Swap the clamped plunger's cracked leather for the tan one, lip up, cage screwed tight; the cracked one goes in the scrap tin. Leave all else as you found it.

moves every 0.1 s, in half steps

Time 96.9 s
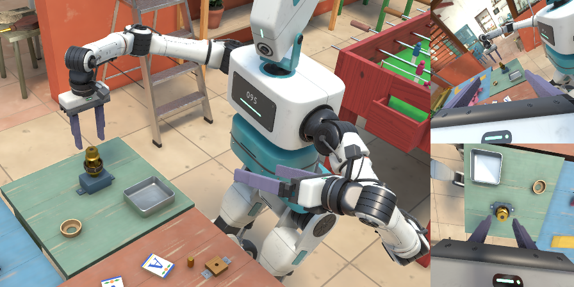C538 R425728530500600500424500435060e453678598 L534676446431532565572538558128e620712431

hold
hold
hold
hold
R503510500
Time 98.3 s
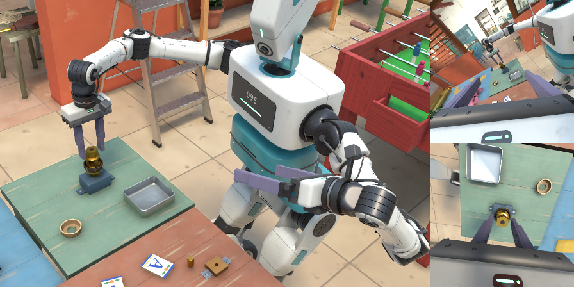C538 R426737530500600500424500435050e452683599 L534676446431532565572538558128e620712431

R500500500500500500460
R500500500500500500460
R500498500500500500462
hold
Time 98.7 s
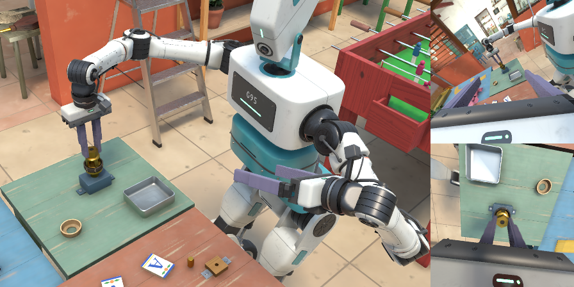C538 R426737530500600500424500435030e452683599 L534676446431532565572538558128e620712431

hold
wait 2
R500498500500492500500
R500498500500482500500
R500498500500474500500
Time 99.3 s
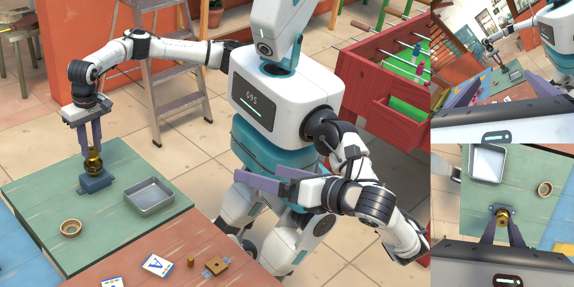C538 R426737530500600500430500428030e452683599 L534676446431532565572538558128e620712431

R500498500500464500500
R500498500500448500500
R500498500500430500500
R500498500500410500500
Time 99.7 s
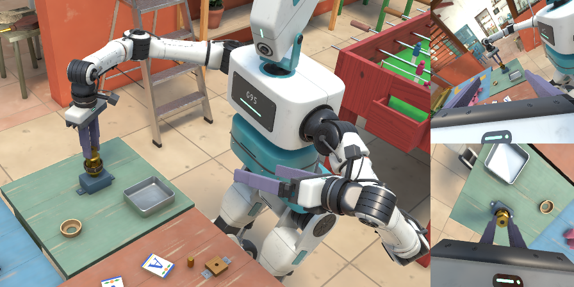C538 R426737530500600500468500405030e452683599 L534676446431532565572538558128e620712431

R501498502501392502500
R501498502501384502500
R501498502501384502500
R501498502500384500500
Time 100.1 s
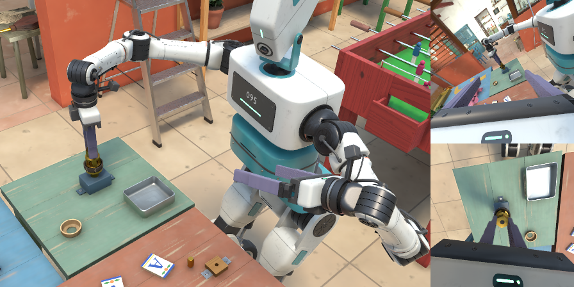C538 R426737530500600500551500414030e452684599 L534676446431532565572538558128e620712431

R501498502501382502500
R501498502501382502500
R500498503501384502500
R500498503501384502500
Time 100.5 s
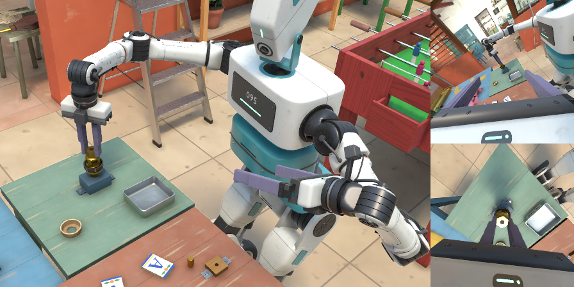C538 R426737530500600500599500484030e452684599 L534676446431532565572538558128e620712431

R500498503501382502500
R500498503501382502500
R500498503501384502500
R500498503501384502500
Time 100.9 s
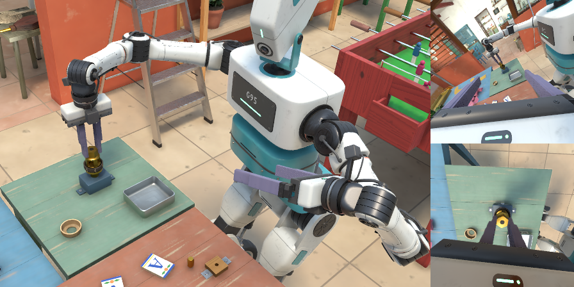C538 R426737530500600500576500565030e452685599 L534676446431532565572538558128e620712431

R500498503501382502500
R498498501501382502500
R498498501501384502500
R498498501501384502500
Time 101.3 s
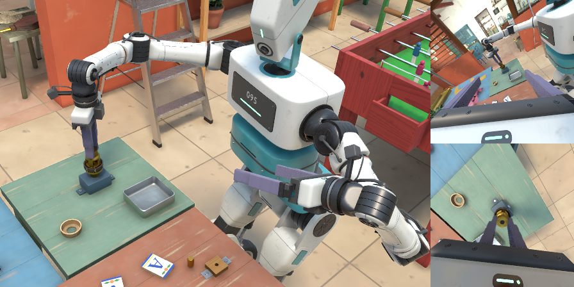C538 R426737530500600500498500600030e452685598 L534676446431532565572538558128e620712431

R498498501500384503500
R498498501498396501500
R498498501500416500513
R498498501500450500500
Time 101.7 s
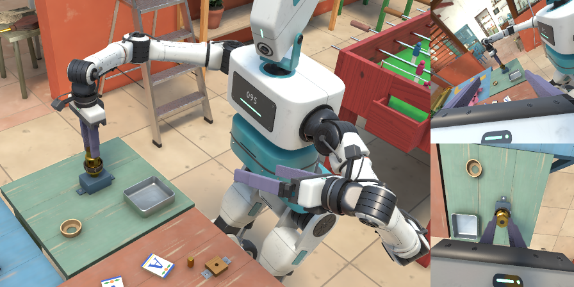C538 R426737530500600500434500575030e452685598 L534676446431532565572538558128e620712431

hold
hold
hold
R500502500500500500500
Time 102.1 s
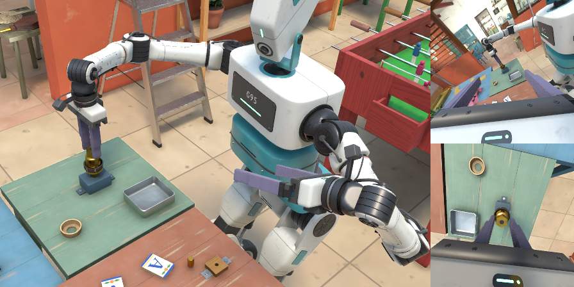C538 R426736530500600500432500573043e452685599 L534676446431532565572538558128e620712431

R500502500500508500500
R500502500500550500500e500494500
R502500499500594500500
R502500499500614500500
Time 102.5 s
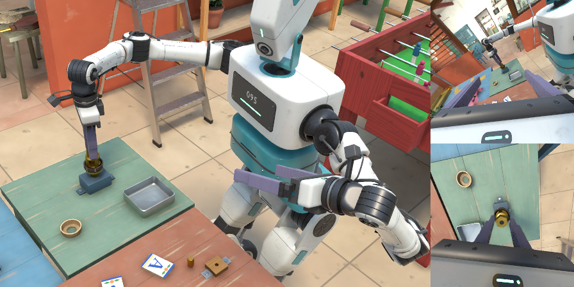C538 R426737530500600500472500596043e452685599 L534676446431532565572538558128e620712431

R500500500498618501500
R500500500498620501500
R500498500500620500500
R500500500499620498500
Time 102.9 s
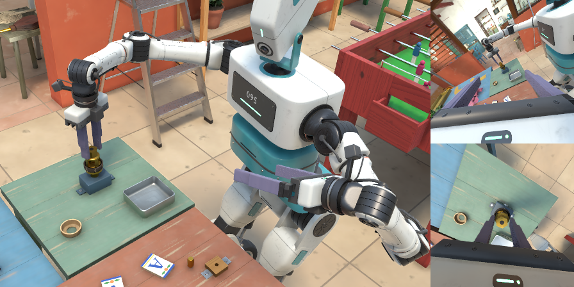C538 R426736530500600500557500582043e452685599 L534676446431532565572538558128e620712431

R500500500499620498500
R500500500500620500500
R500500500500620500500
R500500500498618501500e500494503
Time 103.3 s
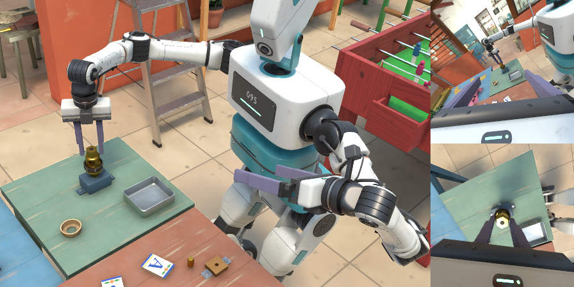C538 R426737530500600500600500506043e452685599 L534676446431532565572538558128e620712431

R500500500498618501500
R500498500500620500500
R500500500500620500500
R500500500500620500500
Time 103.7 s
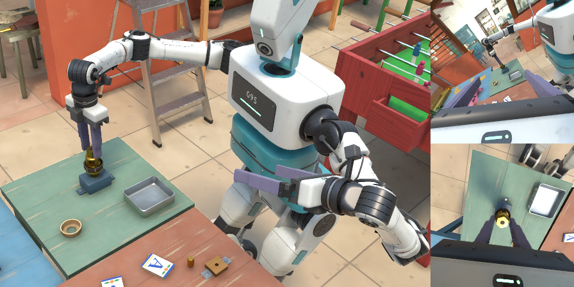C538 R426736530500600500567500426043e452684599 L534676446431532565572538558128e620712431

R500500500500620500500
R500500500498618501500
R500500500498618501500
R500500500500620500500e502490503
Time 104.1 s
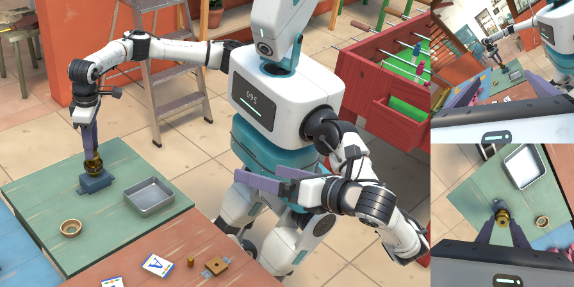C538 R426736530499600500485500401043e452684599 L534676446431532565572538558128e620712431

R500500500499620498500
R500500500500620500500
R500500500500618500500
R500500500500604500500
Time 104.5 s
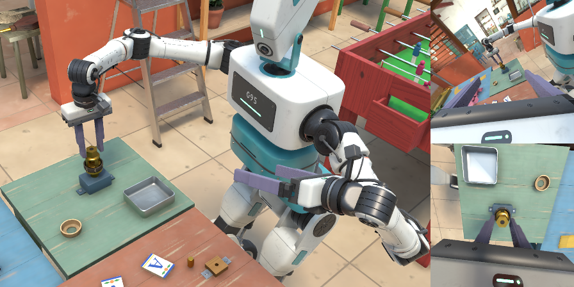C538 R426736530500600500414500449043e452682599 L534676446431532565572538558128e620712431

R500500500500584500460
R500500500500550500460
R500500500500518500460
hold
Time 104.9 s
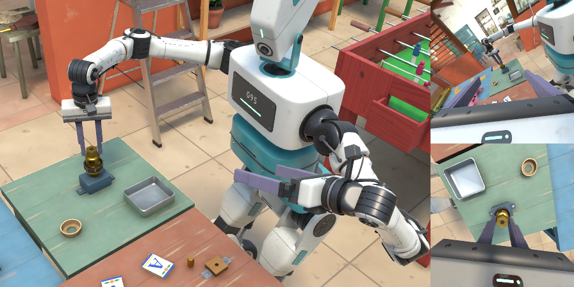C538 R426736530500600500403500478030e452682599 L534676446431532565572538558128e620712431

R500500500500500500465
hold
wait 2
R500500500500450500500
R500500500500400500500
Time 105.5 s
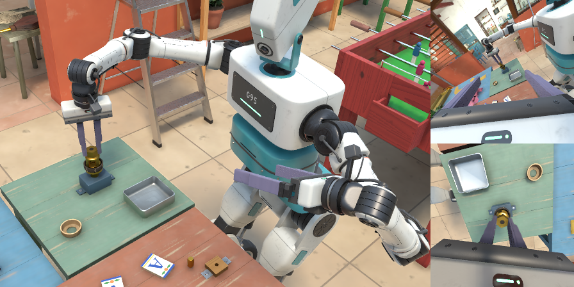C538 R426736530500600500411500454030e452682599 L534676446431532565572538558128e620712431

R500500500500382500500
R500500500500380500500
R500500500500380500500
R500500500500380500500
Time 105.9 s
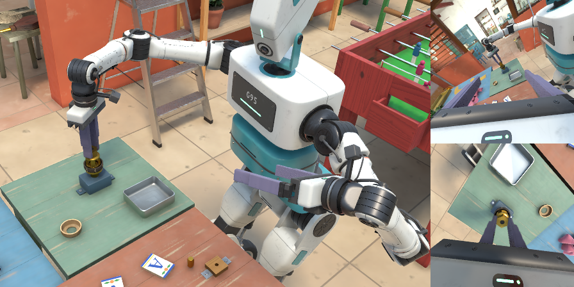C538 R426736530500600500480500402030e452683599 L534676446431532565572538558128e620712431

R501500502500380500500
R501500502501380502500
R501500502501380502500
R501500502501380502500
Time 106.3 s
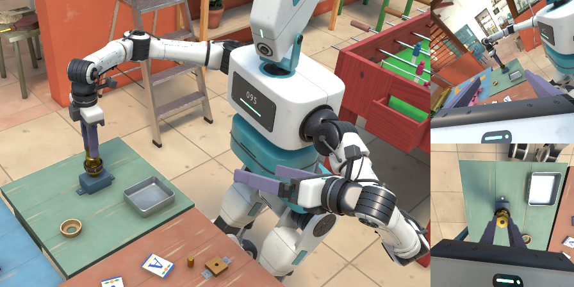C538 R426736530500600499564500423030e452684599 L534676446431532565572538558128e620712431

R501500502501382502500
R500500503501382502500
R500500503501380502500
R500500503501380502500
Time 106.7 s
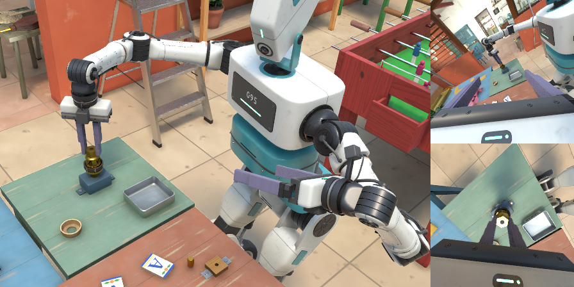C538 R426736530500600499600500502030e452684599 L534676446431532565572538558128e620712431

R500500503501380502500
R500500503501380502500
R500500503501380502500
R500500503501380502500
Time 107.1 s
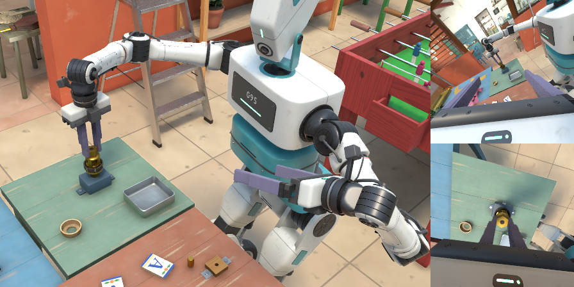C538 R426736530501600500561500580030e452685598 L534676446431532565572538558128e620712431

R498500501500380503500
R497500502500382503500
R498500501500382503500
R498500501500382503500e500496503
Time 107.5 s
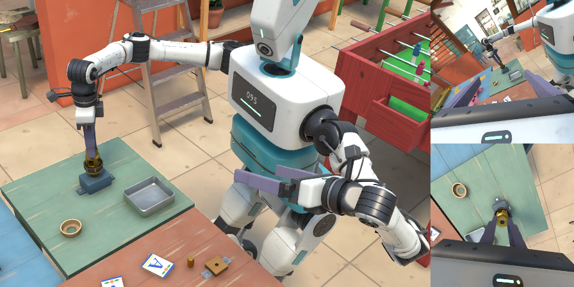C538 R426736530501600500476500597030e452685598 L534676446431532565572538558128e620712431

R498500501500394503500
R498500501500414503513
R498500501498450501500
hold
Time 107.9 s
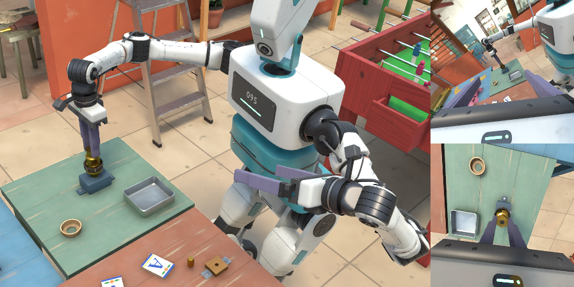C538 R426736530500600500431500573030e452685599 L534676446431532565572538558128e620712431

hold
hold
R499500498500500500500
R499500498500508500500
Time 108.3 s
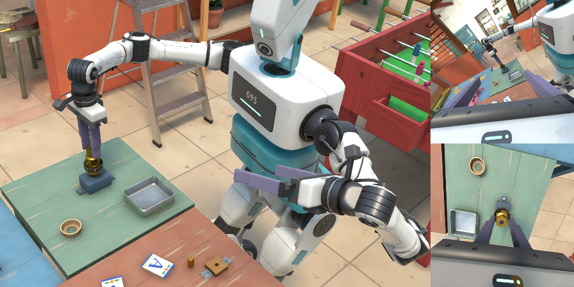C538 R426736530500600500432500573043e452685599 L534676446431532565572538558128e620712431

R502500499500550500500
R500500500500594500500
R500500500500614500500
R500500500500618500500
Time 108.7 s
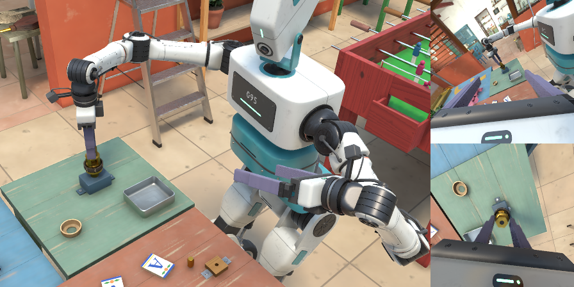C538 R426736530500600500493500600043e452685599 L534676446431532565572538558128e620712431

R500500500500620500500
R500500500500620500500
R500500500500620500500e501490502
R500500500498620501500
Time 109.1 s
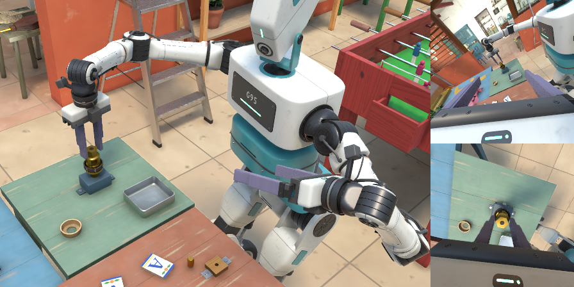C538 R426736530500600500574500567043e452684599 L534676446431532565572538558128e620712431

R500498500498620501500
R500500500500620500500
R500500500499618498500
R502500499498618501500
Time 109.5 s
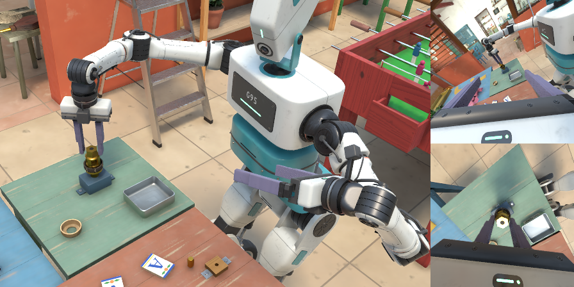C538 R426736530500600500599500485043e452683599 L534676446431532565572538558128e620712431

R500500500500620500500
R500500500500620500500
R500500500500620500500
R500500500498620501500
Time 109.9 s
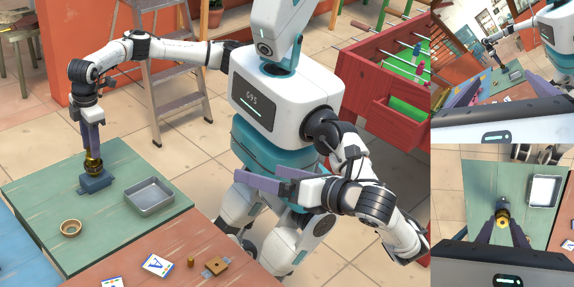C538 R426736530500600500549500413043e452683599 L534676446431532565572538558128e620712431

R500500500498618501500
R500500500500618500500
R500500500500620500500
R500500500500620500500
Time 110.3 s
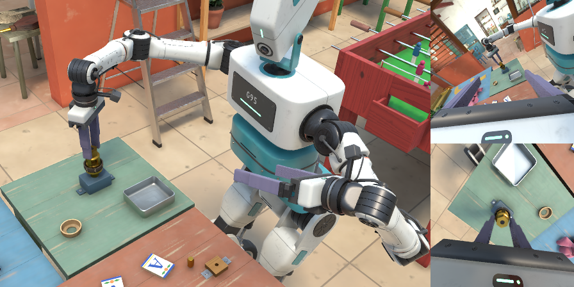C538 R426736530499600500463500407043e452683599 L534676446431532565572538558128e620712431

R500500500499620498500
R500500500499616498500
R500500500500604500500e501492502
R500500500500586500460
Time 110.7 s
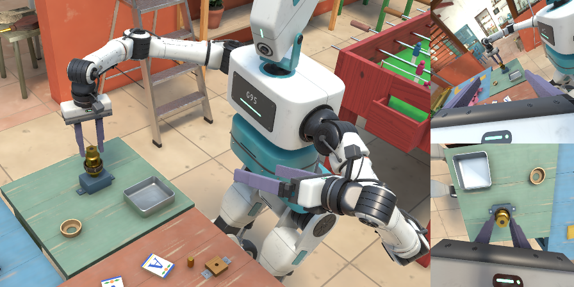C538 R426736530500600500407500463043e452682599 L534676446431532565572538558128e620712431

R500500500500550500460
R500500500500518500460
R500500500
R500500500500500500490
R500500500500500500490
R500500500500498500490
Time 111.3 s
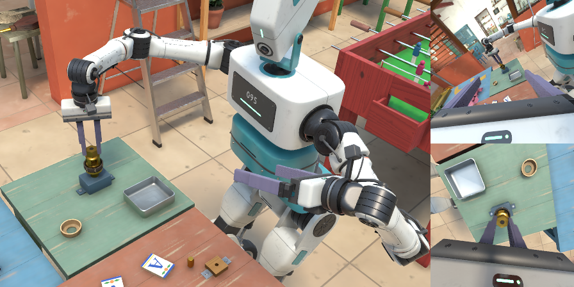C538 R426736530500600500403500477030e452682599 L534676446431532565572538558128e620712431

hold
R500500500500500500500
hold
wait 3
R500500500500450500500
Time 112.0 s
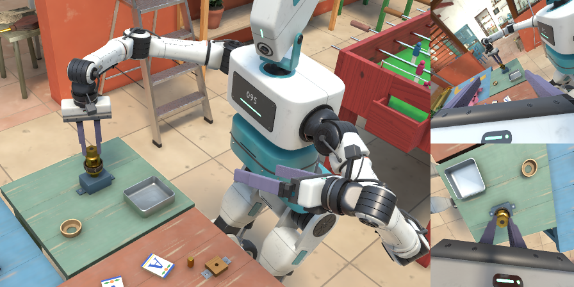C538 R426736530500600500403500477030e452682599 L534676446431532565572538558128e620712431

R500500500500400500500
R500500500500382500500
R500500500501382502500
R500500500501382502500
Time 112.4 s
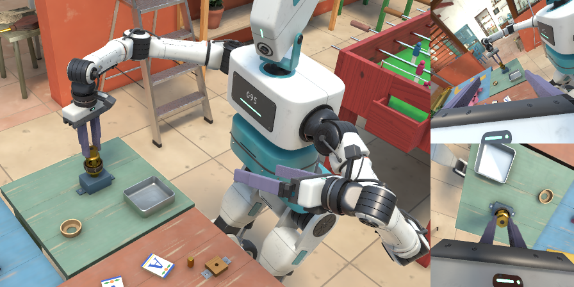C538 R426736530500600500449500414030e452683599 L534676446431532565572538558128e620712431

R500500500501380502500
R500500500501380502500
R501500502501380502500
R501500502501380502500
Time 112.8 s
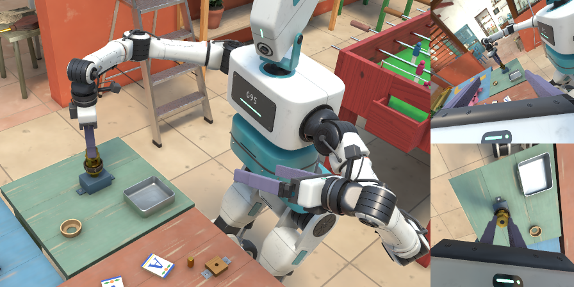C538 R426736530500600500535500406030e452683599 L534676446431532565572538558128e620712431

R501500502501380502500
R501500502501382502500
R500500503501382502500
R500500503501380502500
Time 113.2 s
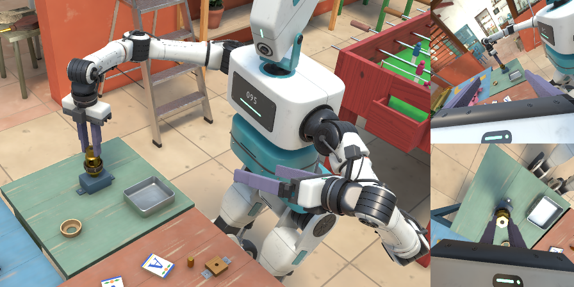C538 R426736530500600500595500469030e452684599 L534676446431532565572538558128e620712431

R500500503501380502500
R500500503501380502500
R500500503501380502500
R500500503501382502500
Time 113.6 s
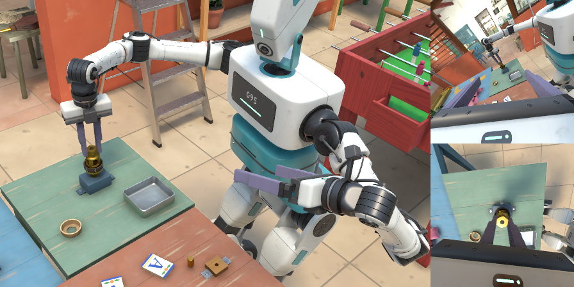C538 R426736530500600500584500555030e452685599 L534676446431532565572538558128e620712431

R498500501501382502500
R498500501501380502500
R498500501501380502500
R498500501501380502500
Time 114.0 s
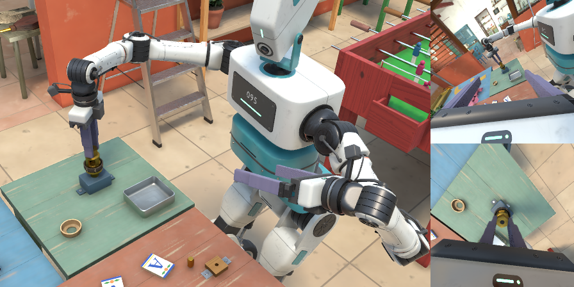C538 R426736530500600500510500600030e452685598 L534676446431532565572538558128e620712431

R498500501500384503500
R498500501500396503500
R498500501500414500513
R498500501500450500500
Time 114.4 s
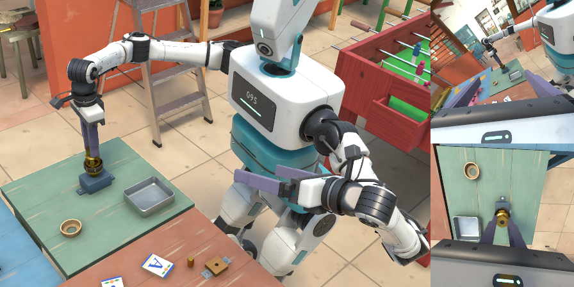C538 R426736530500600500438500578030e452685598 L534676446431532565572538558128e620712431

R498500501500482503500
hold
R502500499500508500500
R502500499499550498500e500494500
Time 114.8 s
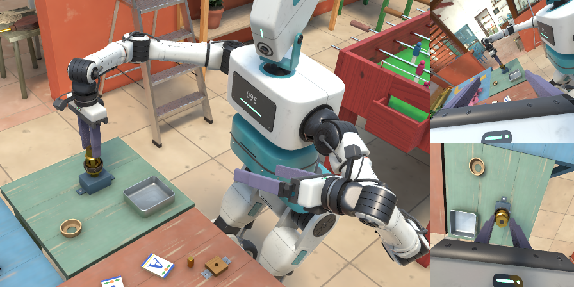C538 R426736530499600500433500574043e452685599 L534676446431532565572538558128e620712431

R500500500500594500500
R498500501500616500500
R500500500500620500500
R502500499499620498500
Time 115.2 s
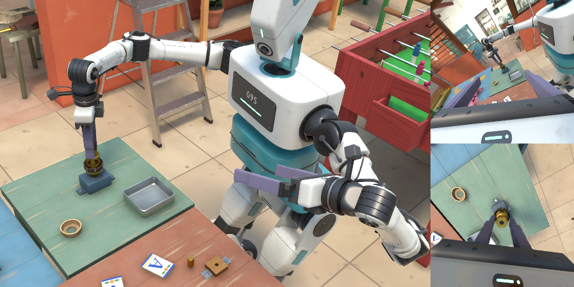C538 R426736530500600500506500600043e452684599 L534676446431532565572538558128e620712431

R502498499500620500500
R500500500498620501500
R500500500498618501500
R500500500499618498500
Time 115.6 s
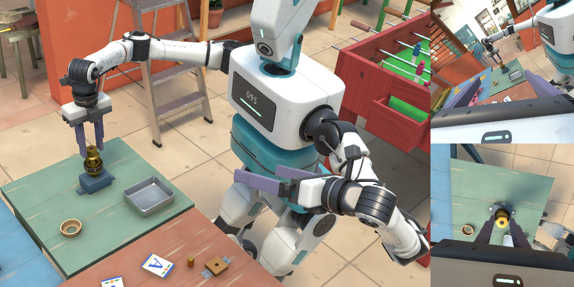C538 R426736530499600500581501558043e452684599 L534676446431532565572538558128e620712431

R500500500499620498500e501490502
R500500500500620500500
R500498500500620500500
R500500500500620500500
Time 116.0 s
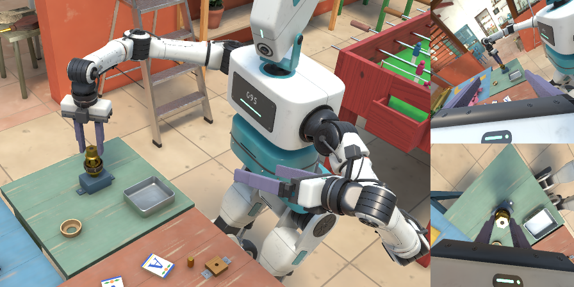C538 R426736530500600500596500473043e452683599 L534676446431532566572538558128e620712431

R500500500500620500500
R499500498498618501500
R499500498498618501500
R500500500500620500500
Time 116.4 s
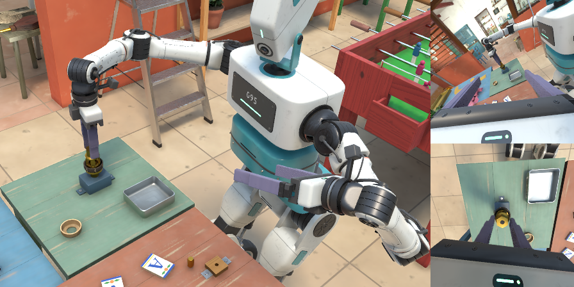C538 R426736530500600500539500408043e452683599 L534676446431532565572538558128e620712431

R501500502500620500500
R500500500500620500500
R498500501500620500500
R500500500500618500500
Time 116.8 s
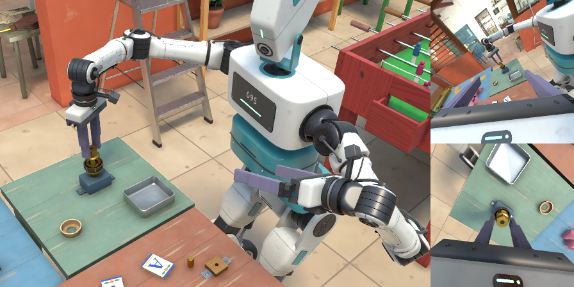C538 R426736530500600500452500412043e452683599 L534676446431532565572538558128e620712431

R500500500500616500500
R500500500500604500500
R500500500500586500460
R500500500500550500460
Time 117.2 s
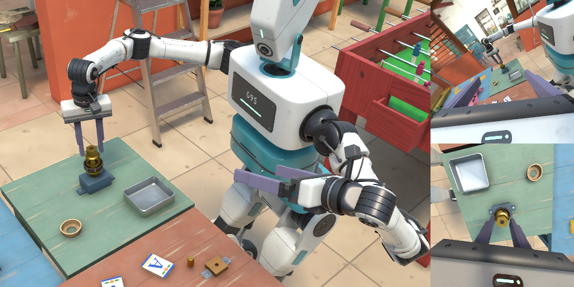C538 R426736530500600500405500470043e452682599 L534676446431532565572538558128e620712431

R500500500500518500460
R500500500500502500460
R500500500500500500490
R500500500500500500490
R500500500500500500490
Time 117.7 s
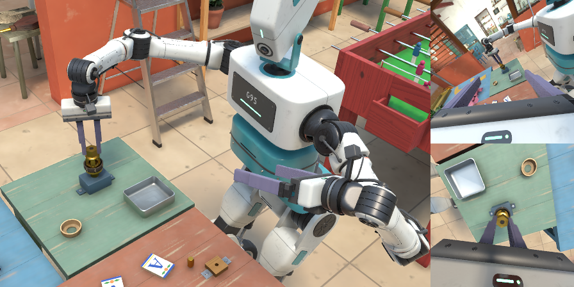C538 R426736530500600500402500478030e452682599 L534676446431532565572538558128e620712431

hold
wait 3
R500500500500450500500
R500500500500400500500
R500500500500382500500
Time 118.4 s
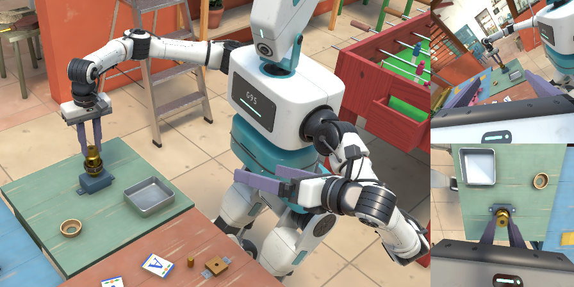C538 R426736530500600500423500436030e452683599 L534676446431532565572538558128e620712431

R500500500500380500500
R500500500500380500500
R500500500500380500500
R501500502500380500500
